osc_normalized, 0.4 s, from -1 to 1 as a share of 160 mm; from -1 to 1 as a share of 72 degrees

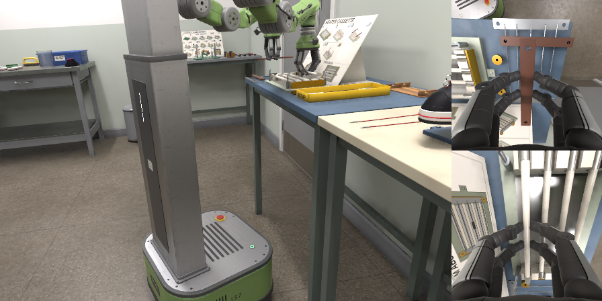R 562 25 876, -1 -4 -100, -94 35 0, 5, tips 18 -10 146, 18 11 146, -18 11 147, -18 -11 146. L 594 301 925, 1 0 -100, 36 93 0, 16, tips 18 16 146, 18 -16 146, -18 -16 146, -18 16 146. Base. Camera -446 -997 1055, 46 81 -35, 86 -51 -6

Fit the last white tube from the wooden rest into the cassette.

[0.005, 0.020, -0.066, 0.000, 0.000, 0.000, 1.00, 0.000, 0.000, 0.000, 0.000, 0.000, 0.000, 0.000, 0.000, 0.000, 0.000, 0.000, 0.000, 0.000, 0.000, 0.000, 0.000, 0.000, 0.000, 0.98, 0.000, 0.000, 0.000, 0.000, 0.000, 0.000, 0.000, 0.000, 0.000, 0.000, 0.000, 0.000, 0.000, 0.000, 0.000]
